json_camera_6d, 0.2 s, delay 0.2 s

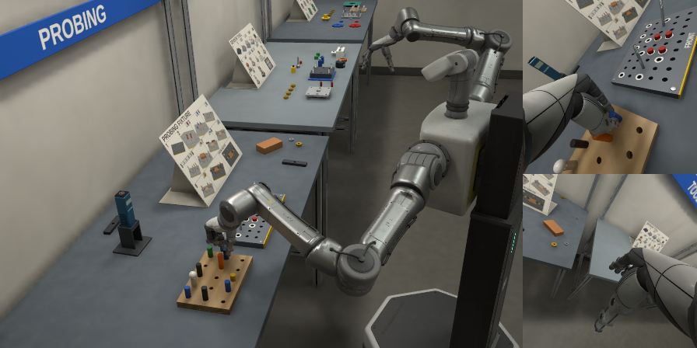R 483 -438 2186, 6 87 48, -81 -24 53, 104, tips 9 -10 133, 25 112 135, 7 113 135, -11 113 131. L -108 224 1562, 5 87 48, 63 34 -69, 4, tips 16 -35 134, 17 -64 135, 7 -47 80, -11 -43 71. Base. Camera 1000, -5 -87 -48
{"right": {"position": [0.483, -0.438, 2.186], "rotation": [-0.577, 0.423, -0.699, -0.815, -0.240, 0.528], "gripper": 0.104, "thumb": [0.009, -0.010, 0.133], "index": [0.025, 0.112, 0.135], "middle": [0.007, 0.113, 0.135], "ring": [-0.011, 0.113, 0.131]}, "left": {"position": [-0.108, 0.224, 1.562], "rotation": [0.774, -0.343, 0.533, 0.631, 0.344, -0.695], "gripper": 0.004, "thumb": [0.016, -0.035, 0.134], "index": [0.017, -0.064, 0.135], "middle": [0.007, -0.047, 0.080], "ring": [-0.011, -0.043, 0.071]}, "base": [0.000, 0.000, 0.000]}

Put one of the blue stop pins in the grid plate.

{"right": {"position": [0.483, -0.438, 2.186], "rotation": [-0.577, 0.423, -0.699, -0.815, -0.241, 0.527], "gripper": 0.104, "thumb": [0.009, -0.010, 0.133], "index": [0.025, 0.112, 0.135], "middle": [0.007, 0.113, 0.135], "ring": [-0.011, 0.113, 0.131]}, "left": {"position": [-0.109, 0.196, 1.553], "rotation": [0.774, -0.342, 0.533, 0.631, 0.344, -0.695], "gripper": 0.000, "thumb": [0.017, -0.047, 0.131], "index": [0.019, -0.052, 0.132], "middle": [0.007, -0.047, 0.074], "ring": [-0.011, -0.044, 0.065]}, "base": [0.000, 0.000, 0.000]}
